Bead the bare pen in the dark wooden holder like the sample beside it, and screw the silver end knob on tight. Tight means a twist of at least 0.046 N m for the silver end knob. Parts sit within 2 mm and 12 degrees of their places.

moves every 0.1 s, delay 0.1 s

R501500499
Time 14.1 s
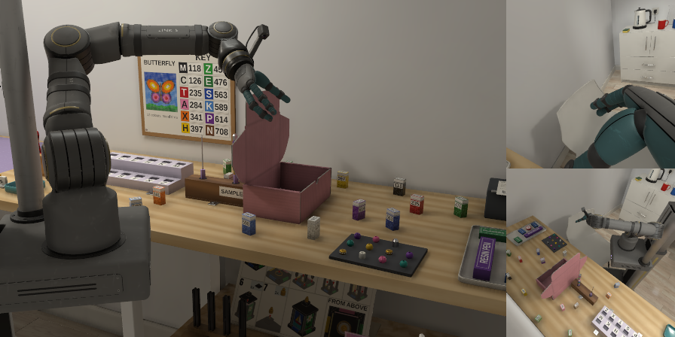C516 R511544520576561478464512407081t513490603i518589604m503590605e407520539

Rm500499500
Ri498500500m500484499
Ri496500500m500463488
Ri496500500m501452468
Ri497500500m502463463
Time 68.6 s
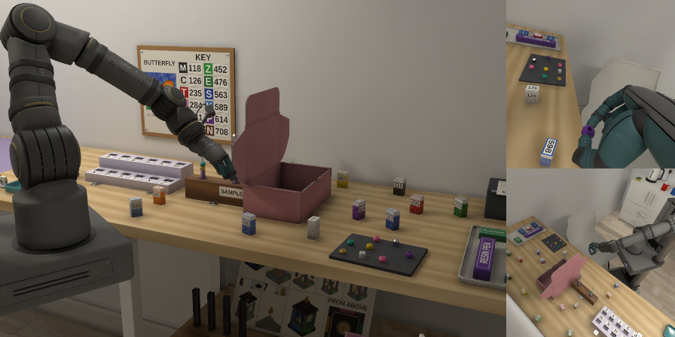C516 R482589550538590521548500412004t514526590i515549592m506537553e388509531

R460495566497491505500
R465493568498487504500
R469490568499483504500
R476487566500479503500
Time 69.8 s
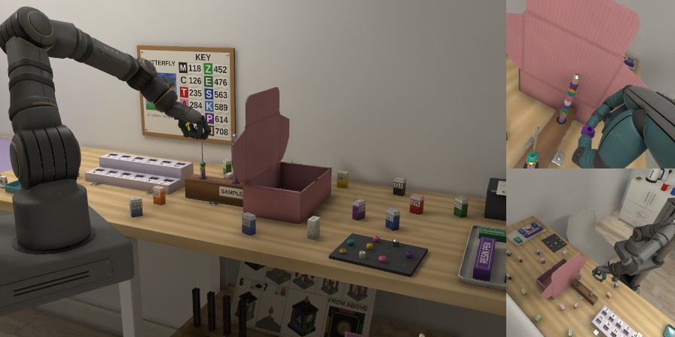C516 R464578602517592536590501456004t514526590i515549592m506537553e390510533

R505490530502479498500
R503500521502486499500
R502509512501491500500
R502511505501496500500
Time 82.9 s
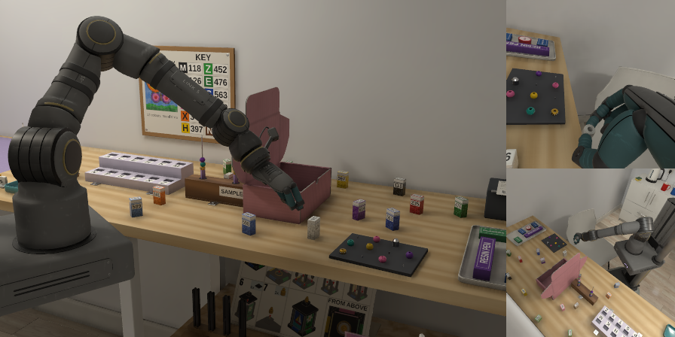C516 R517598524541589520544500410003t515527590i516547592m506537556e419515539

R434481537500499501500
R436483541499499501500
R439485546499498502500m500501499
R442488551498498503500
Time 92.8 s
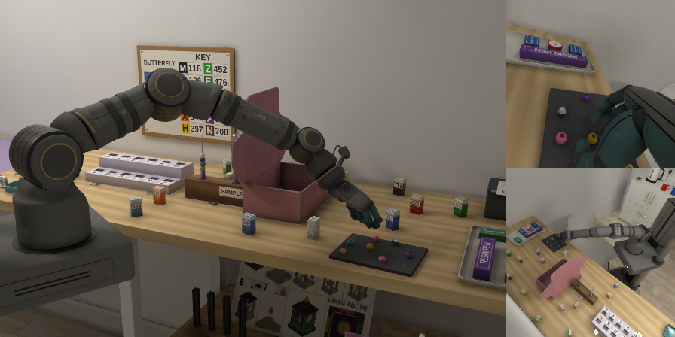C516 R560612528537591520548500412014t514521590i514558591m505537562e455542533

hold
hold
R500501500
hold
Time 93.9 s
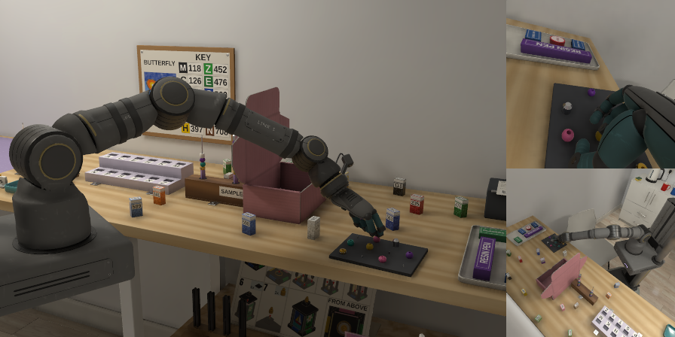C516 R561615528537590521547500412014t514521590i514558591m505537562e457545533

R511507507
R514512508499500500500
R512514506
R508514504
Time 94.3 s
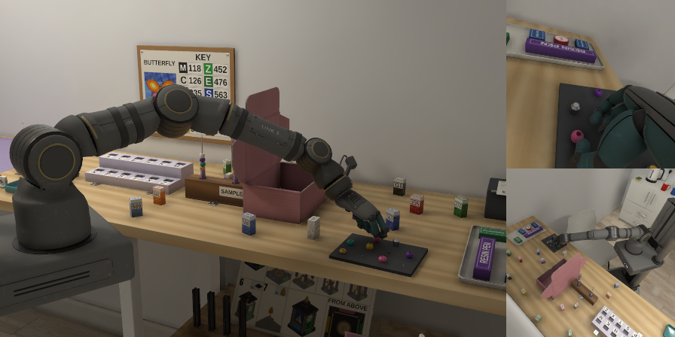C516 R564617530537591520547500412014t514521590i514558591m505537562e458549531

R504513502
R502509501
hold
hold
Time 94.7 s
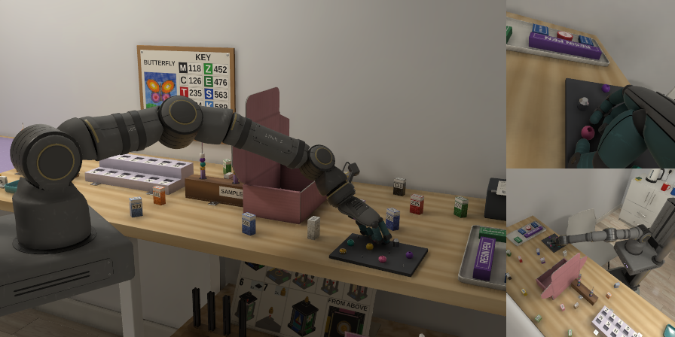C516 R566621531537591520547500412014t514521590i514558591m505537562e460554530

Rt500503500i500497500
Rt500505500i500495500
hold
Ri500495500
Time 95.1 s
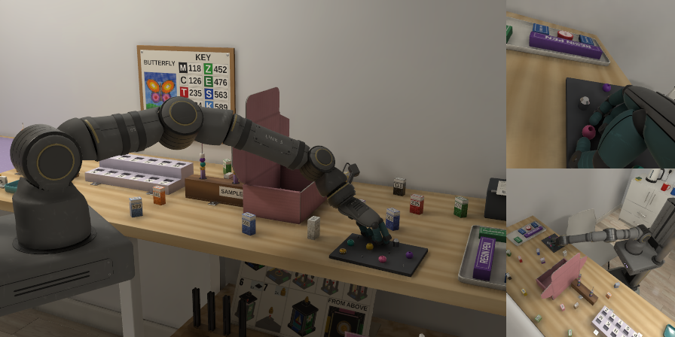C516 R566621531537591520548500412009t514524591i515554592m505537562e460555530

Rt500502500i500495500
Ri500495500
Rt500502500i500495500
Rt500499499i500499499
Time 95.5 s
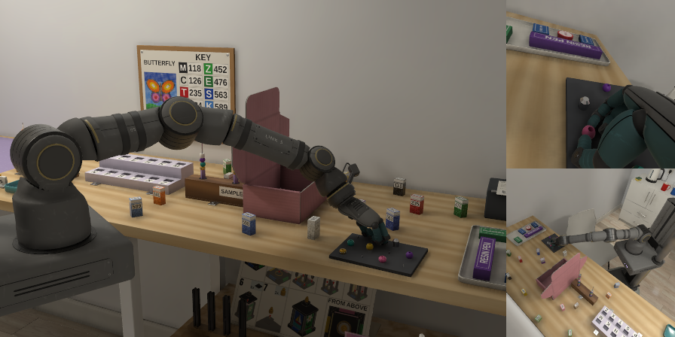C516 R566621531537591520548500412005t514526591i515550592m505537562e460555530

Rt501501498i501498498m500500499
Rt501503498i501497497m500500497
hold
Rt500504499i500496499m500500497
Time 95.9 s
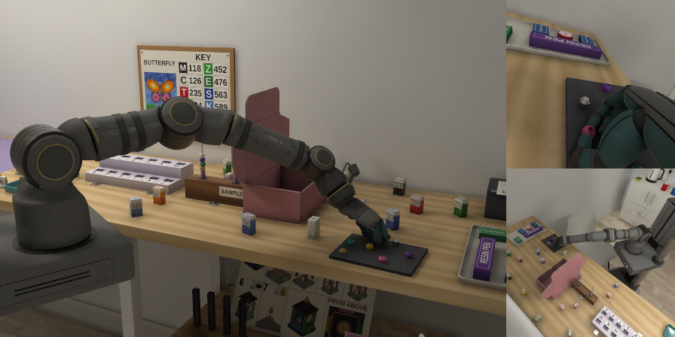C516 R566621531537591520548500412004t515526590i516549591m505537561e460555530

Rm500500497
Rt500504499
Rt500505499i501496499m500500497
hold
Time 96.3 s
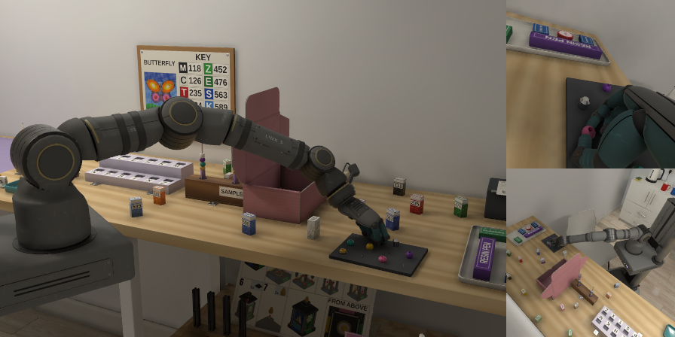C516 R566621531537591520548500412004t515526590i515548591m505537557e460555530

Ri501495498m500500498
R500499500m500500498
R500493500
R499485500
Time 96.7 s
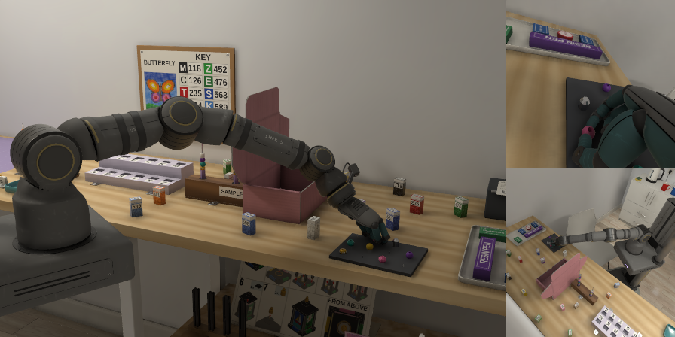C516 R566621531537591520548500412003t514527590i516548592m505537555e460555530

R494473500t501505498m500501498
R485464500
R467463500501500499500
R448466499
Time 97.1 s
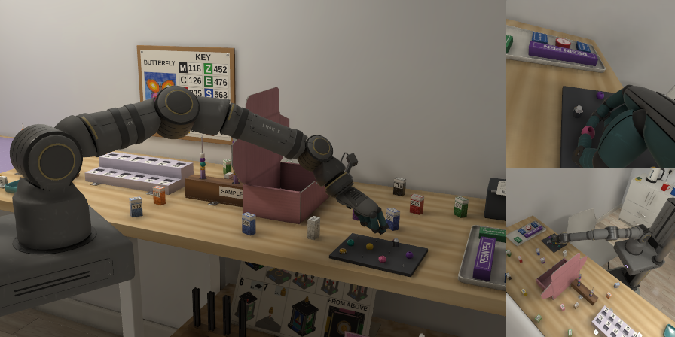C516 R562612531538590520548499412004t515527590i516548592m505538553e457546533

R433471499
R424475499501501499500
R421477499
R420478499
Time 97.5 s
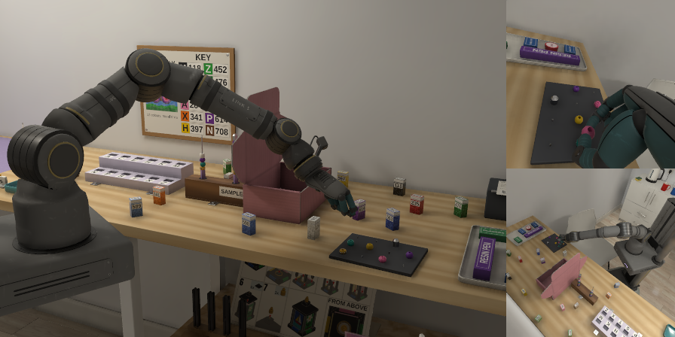C516 R542604531539589521548500412004t515527590i516548592m505538553e439528540

R421477499
R421478500501500500500e430462495
R422478504e429467490
R422480508e428472485
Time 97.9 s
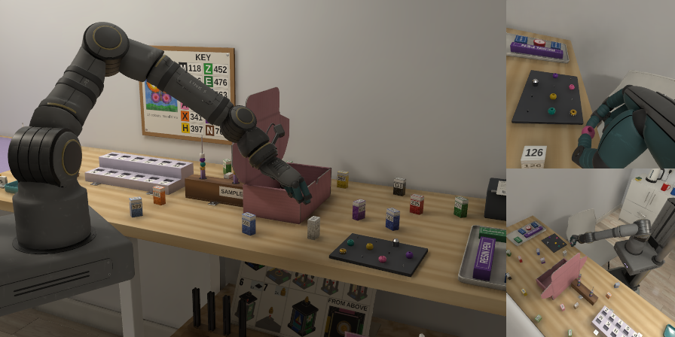C516 R519597532540589522548500412004t515527590i516548592m505538553e418516541

R423481515e429478482
R425483522499500501500e432484478
R429484531499500502500
R433487540498499503500
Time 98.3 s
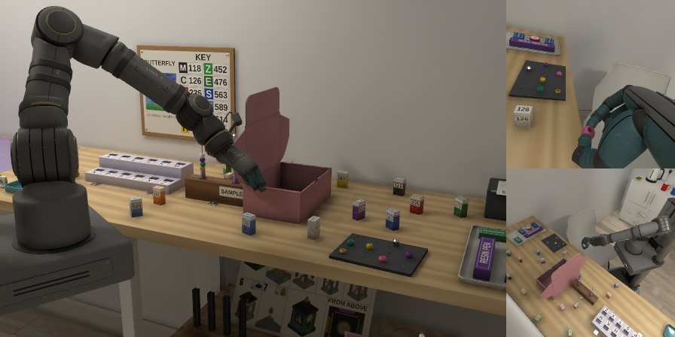C516 R498592536540589522548500412004t515527590i516548592m505538553e402511537

R439490549498499503500
R445492557497498504500
R452494564497497504500
R457494568498494504500
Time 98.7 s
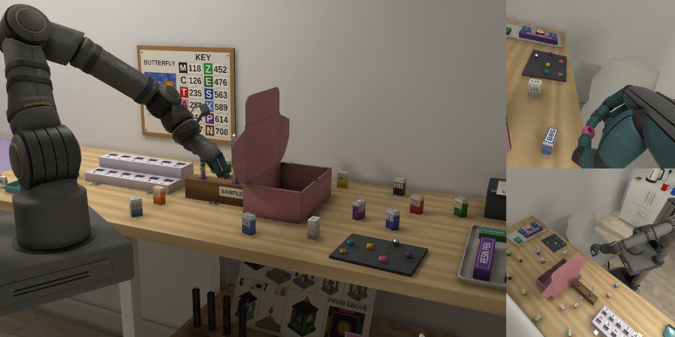C516 R480589550537591521549500413004t515527590i516548592m505538553e388510531

R463493571498490504500
R468491572499486503500
R475488571499481503500
R481485569500477502500
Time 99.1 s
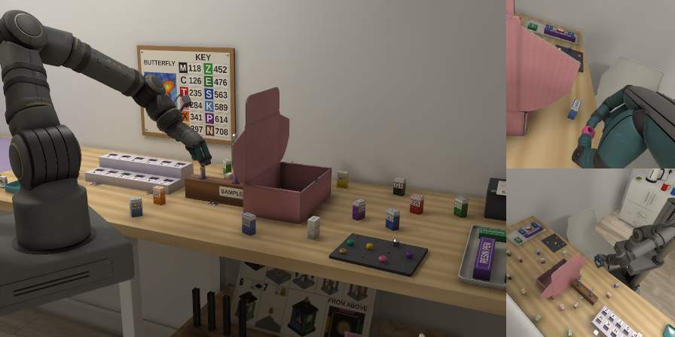C516 R469587572532592522557500418004t515527590i516548592m505538553e384513533

R488483562501474501500
R494481556502472500500
R499481549503472499500
R502480545503472498500
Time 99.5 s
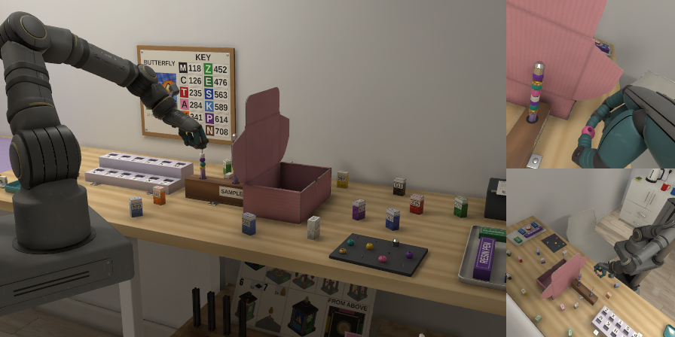C516 R464582593523592530579501438004t515527590i516548592m505538553e386513535

R504480543503472498500
R504481542503472498500
R505484538503474499500
R504488533503478499500
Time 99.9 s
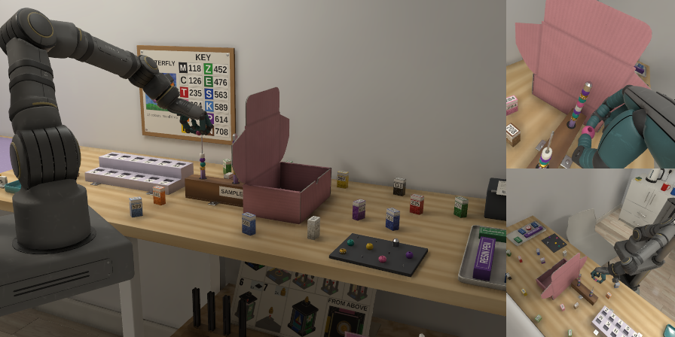C516 R465576606515591538593500463004t515527590i516548592m505538553e390511534

R503499523502484499500
R502508514
R501511507
R501508502
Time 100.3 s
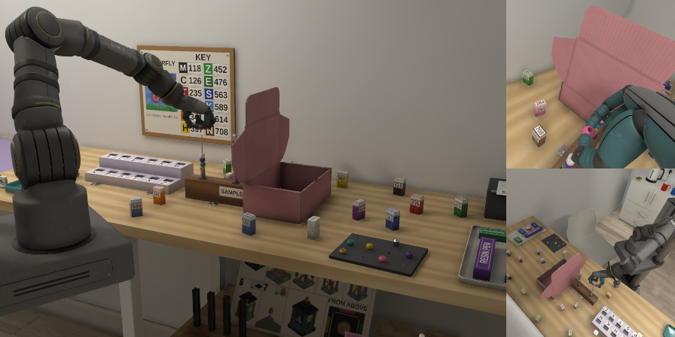C516 R465577612510591541597500476004t515527590i516548592m505538553e392511535

hold
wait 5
R502499499
hold
hold
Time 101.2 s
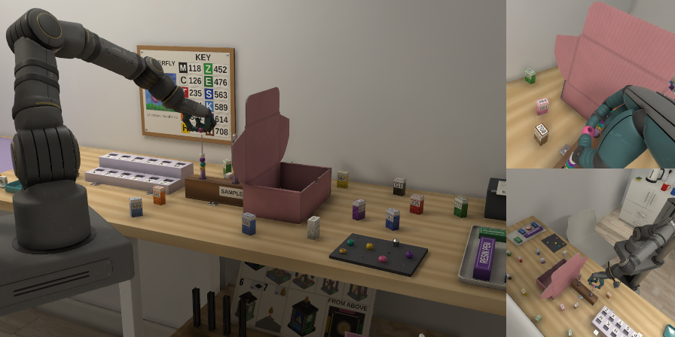C516 R466578612510590541597500477004t515527590i516548592m505538553e392512536

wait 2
R501501499
R501503499
R501505499
R501506499
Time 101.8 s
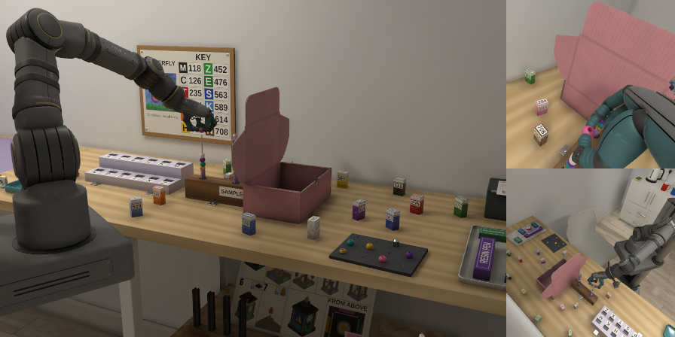C516 R466578612510590541597500477004t515527590i516548592m505538553e392512536

R501507499
R501507499
R501506499
hold
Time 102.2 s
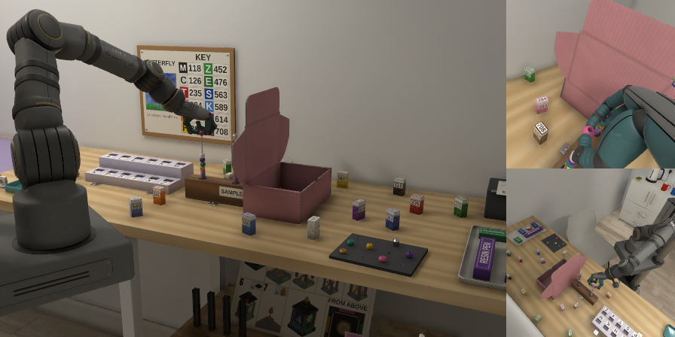C516 R466580612510591541597500477004t515527590i516548592m505538553e392512536

hold
hold
hold
R501508500500499500500
R501516500
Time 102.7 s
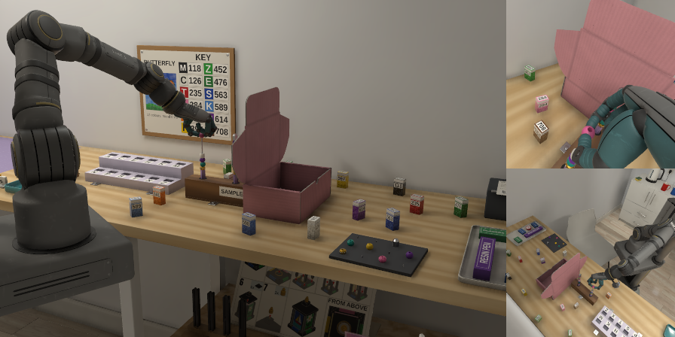C516 R466581612510590541597500477004t515527590i516548592m505538553e392513537

R501524500
R500528500
R501525499
R501520499t501504498i501496498
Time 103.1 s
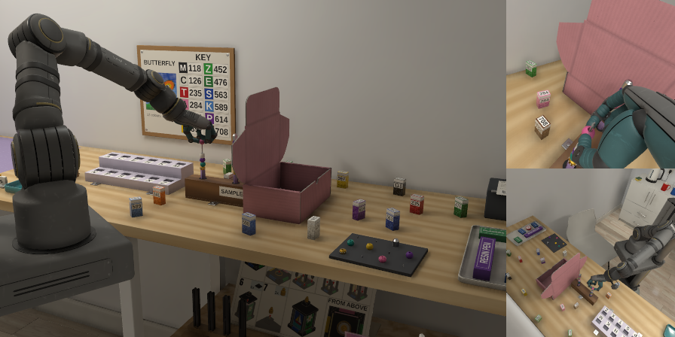C516 R466587612510591541597500477004t515527590i516548592m505538553e391515539

R501512499t500501500i500499500
Rt500499500i500501500
Rt500499500i500501500
Rt500498500i500502500
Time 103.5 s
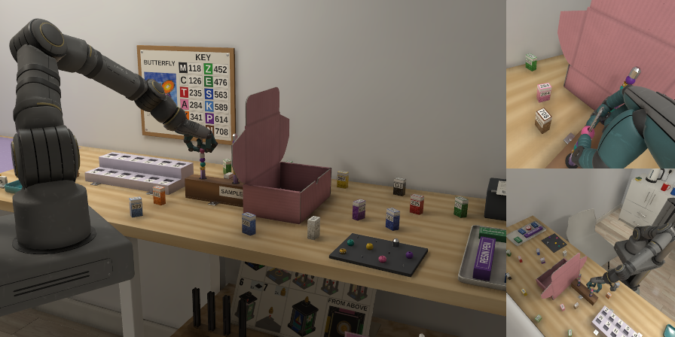C516 R466592612510590541597500477006t515526591i515549592m505538553e391517541

Rt500497500i500502499
Rt499495500i499506499m500500501
Rt499497500m500499505
Rt499500500i499504500
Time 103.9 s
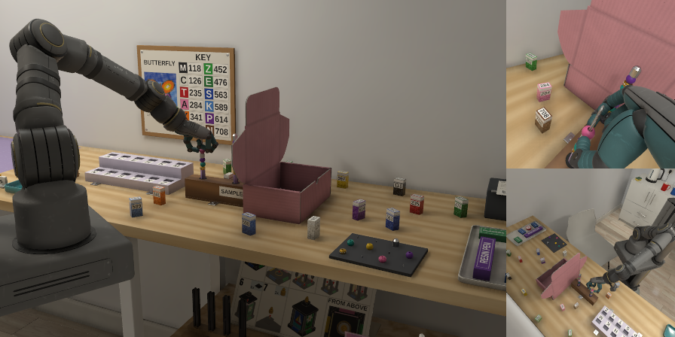C516 R466592612510591541597500477010t515523591i515552591m505538553e391517541

Rt500502500m500500505
Rm500500505
hold
Rm500499503
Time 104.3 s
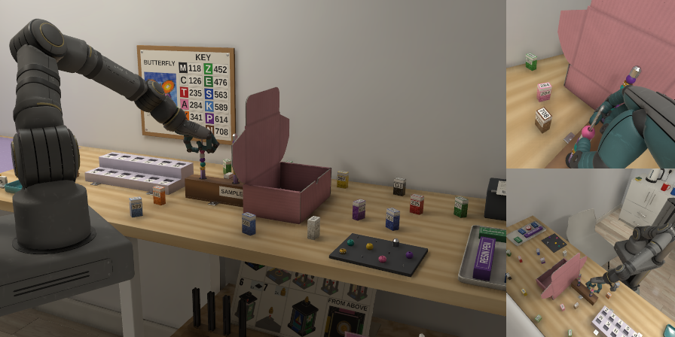C516 R466592612510591541597500477011t514523591i514556591m505537559e391517541

Rm500500502
hold
Rm500500501
hold
R500498498t500497500i500502500
R499492491
R497485481500501500500
